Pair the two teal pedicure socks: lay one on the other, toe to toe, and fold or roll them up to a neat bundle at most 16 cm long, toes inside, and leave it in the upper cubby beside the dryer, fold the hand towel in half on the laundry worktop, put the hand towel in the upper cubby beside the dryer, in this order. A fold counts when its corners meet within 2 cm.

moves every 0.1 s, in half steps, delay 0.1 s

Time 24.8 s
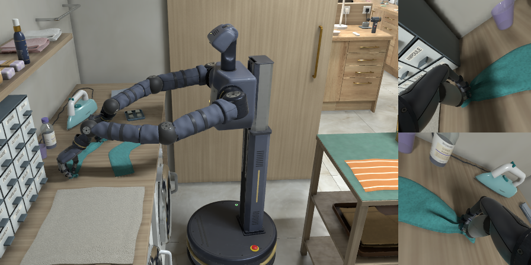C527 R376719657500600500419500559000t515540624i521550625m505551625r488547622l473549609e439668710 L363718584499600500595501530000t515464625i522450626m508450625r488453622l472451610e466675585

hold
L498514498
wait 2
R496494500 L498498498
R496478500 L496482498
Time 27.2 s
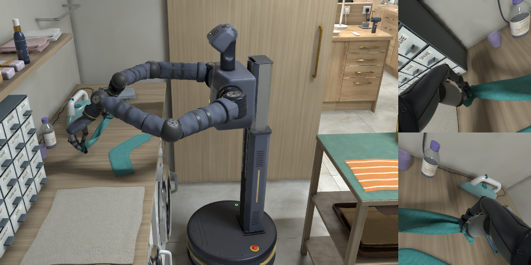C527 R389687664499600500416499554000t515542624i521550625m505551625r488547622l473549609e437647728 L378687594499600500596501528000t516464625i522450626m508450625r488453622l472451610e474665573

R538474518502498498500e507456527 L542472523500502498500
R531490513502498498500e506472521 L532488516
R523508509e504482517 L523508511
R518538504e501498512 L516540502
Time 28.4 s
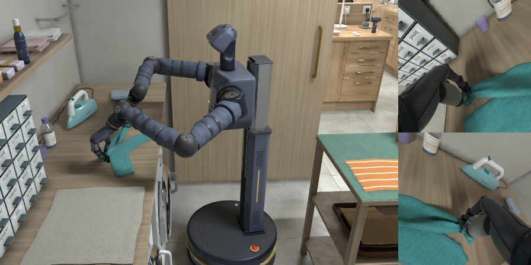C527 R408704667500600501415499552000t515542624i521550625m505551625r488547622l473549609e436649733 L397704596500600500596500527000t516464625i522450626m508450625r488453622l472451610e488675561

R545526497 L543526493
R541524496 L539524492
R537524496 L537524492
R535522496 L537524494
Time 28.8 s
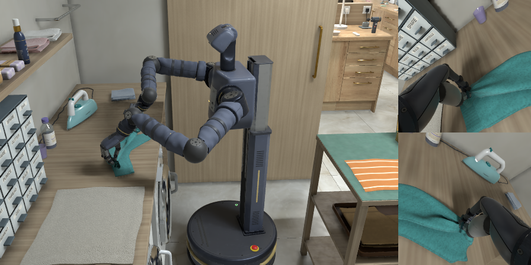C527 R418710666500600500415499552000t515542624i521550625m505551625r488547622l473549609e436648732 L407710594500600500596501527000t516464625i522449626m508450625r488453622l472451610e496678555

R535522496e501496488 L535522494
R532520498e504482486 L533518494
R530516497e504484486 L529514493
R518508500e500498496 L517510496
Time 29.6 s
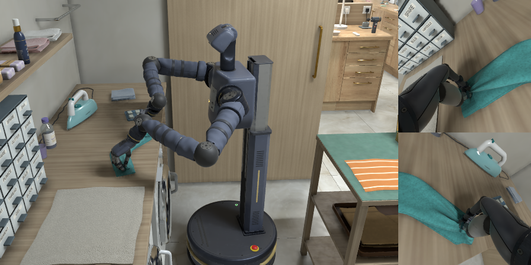C527 R428716665500600501415499552000t515542624i521550625m505551625r488547622l473549609e437647728 L417716592500600500596500527000t516464625i522450626m508450625r488453622l472451610e506679551

Rt506536479i498477489m500490494l500501501 Lt505459478
Rt504524488i499488494m500497497r499506500l498506501 Lt503472487i498513494m497504497r499494501l499495500
Rt501500498i500507499m500510499r500513500l498514501 Lt501495497i500495500m496490501r500487500l498483501
Rt501484501i501517501m500516500r500517500l500519500 Lt500511500i499484501m497483501r499477501l499480500
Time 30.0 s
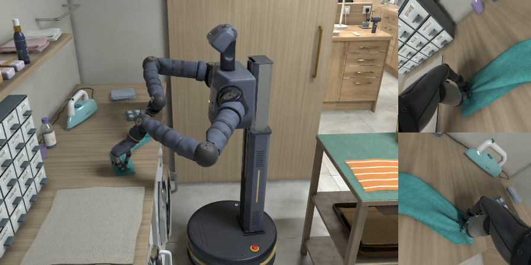C527 R428716665500600501415499552000t515542623i521550625m504552625r487549622l472551610e437647728 L417716592500600500596500527000t515463625i521449626m507450625r487451622l472450610e506679551

Rt501480501i499518500m500516500r500517500l501514500 Lt499516501i499482500m498482500r500484500l501486500
Rt500483502i499514500m500510501r500510500l501507499 Lt499515501i499486499m499489500r500491499l501493499
Rt500494500i499505499m500503500l501504499 Lt500506500i500495499m500496500r501498499l502496499
Rt500499500 Lt500501500
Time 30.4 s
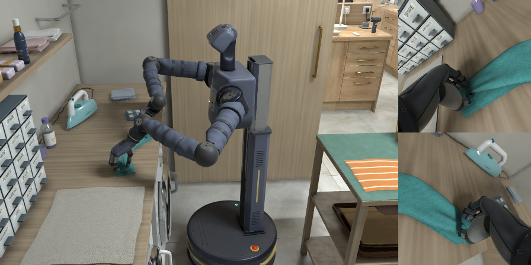C527 R428716665500600501415499552029t515525624i521569626m504570625r487569622l472569610e437647728 L417716592500600500596500527029t515475624i520431626m504431625r487431622l471430610e506679551

Rm500499500
Li500501500
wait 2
R500462500 L500470500
R500428500t500495500i500505500m500505500r500506500l500506500e513436507 L500438500t500504500i500495500m500496500r500495500l500496500
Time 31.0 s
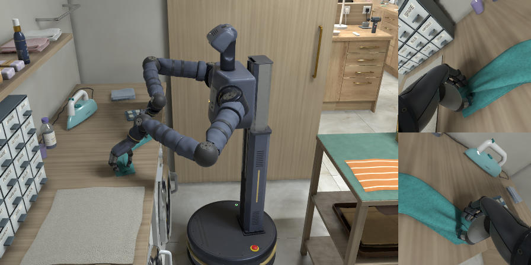C527 R428716665500600501415499552031t515524624i521570625m504569625r487570622l473572609e437647728 L417716592500600500596500527031t515476624i521431625m504430625r488430622l473428609e506679551

R502426502t500487500i500513500m500514500r500512500l500512500e517430506 L502426500t500508500i500492500m500492500r500492500l500492500
R502446500t500481500i500518500m500518500r500517500l500518500e511458507 L502430500t500507500
R500472500500498500500t500486500m500514500r500514500 L500434500
R496492500 L500440500
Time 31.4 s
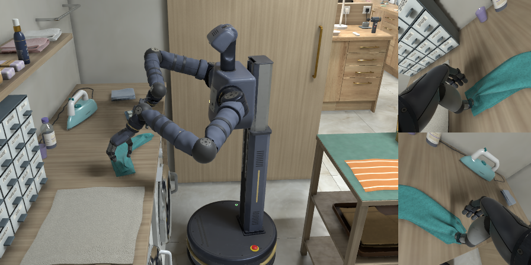C527 R428702665499600500415499552056t515512624i521582625m504582625r487582622l472586610e439636729 L417702592500600500596500527044t515483624i521424625m504423625r488423622l473421609e503674551

R496500498500494500500 L504440500500502500500e494474499
R497498494498492500500 L508438499e492470501
R497498494500490500500 L510438499500500502500e496474500
R495498493500486500500 L510440499
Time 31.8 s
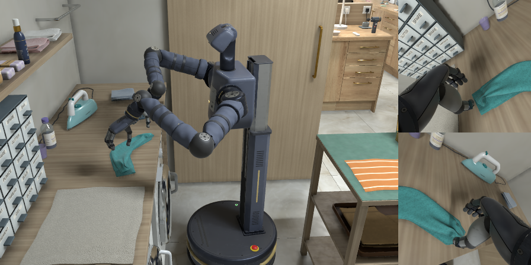C527 R427701664500600500413500549069t515505624i521589625m504589625r487590622l473589609e439636730 L418688592500600500597501526046t515484624i521423625m504422625r488422622l473420609e501669551

R493500489500484500500 L510440499
R491502489500482500500 L512444499500502502500
R491500487500478500500 L514442500
R491500487500474500500 L518442500498502502500
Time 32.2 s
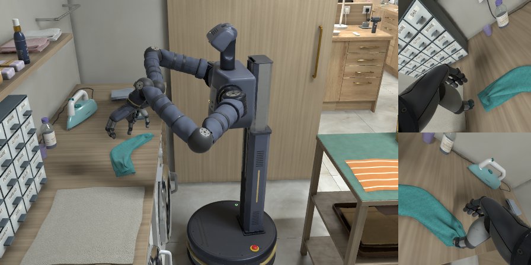C527 R426701662500600500407500536070t515505624i521589625m504589625r487590622l473589609e439635731 L421674592498600500597502525046t515484624i521423625m504422625r488422622l473420609e500663552

R490498485500472500500 L520442500500502502500
R488498485498470500500 L520444500500502504500
R486500482498466500500 L520446498
R486500480500464500500 L522448498500502502500
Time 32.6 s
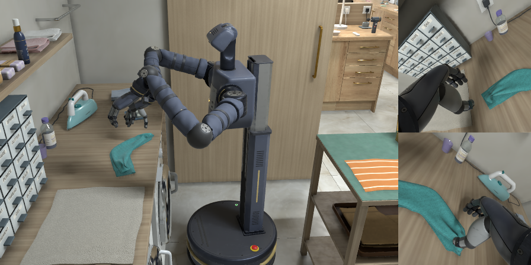C527 R423701659500600500402500518070t515505624i521589625m504589625r487590622l473589609e439636733 L424663592496600499597504524046t515484624i521423625m504422625r488422622l473420609e500659552

R486500480500464502500 L522452500500502502500
R486498482498464502500 L522456498500502504500
R488498483498462500500e502504520 L522460498500502504500
R488498483500462500500e502504518 L522462498e508478497
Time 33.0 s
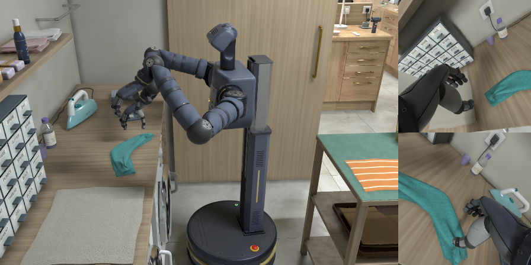C527 R420701654500600500401500490070t515505624i521589625m504589625r487590622l473589609e438637737 L429652591493600499597507523046t515484624i521423625m504422625r488422622l473420609e500655552

R486500482500464500500e498508516 L522462500498502502500e517470496
R486500480498464500500 L522464498498502504500e521470494
R488500483498464500500 L522468498500502504500e519480494
R488498483500464500500 L522470498e517480496
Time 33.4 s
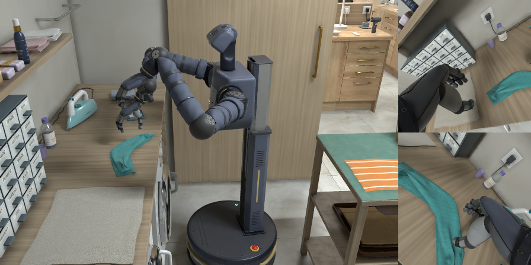C527 R417701650500600500409500459070t515505624i521589625m504589625r487590622l473589609e438640741 L434643591491600498597510521046t515484624i521423625m504422625r488422622l473420609e504649551

R486500482500464500500 L522470500500502502500e521474496
R486500482498464500500 L522472498500502504500
R486500482498464502500 L524472499500502504500
R486500480500464500500 L524474501500502504500
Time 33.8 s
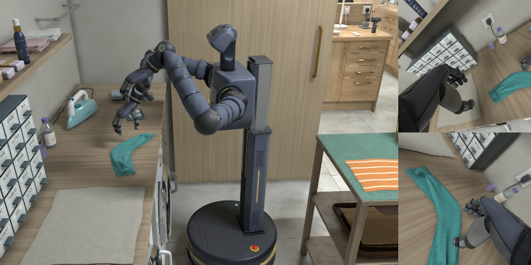C527 R414701646500600500421500438070t515505624i521589625m504589625r487590622l473589609e438642742 L439637591488599498597512520046t515484624i521423625m504422625r488422622l473420609e507645550

R486500480500464500500 L522474498500502504500e516484498
R486500480498464500500 L522474498500502502500e523480496
R486500480500462500500 L524474499500502504500
R484498480500462502500 L526474499
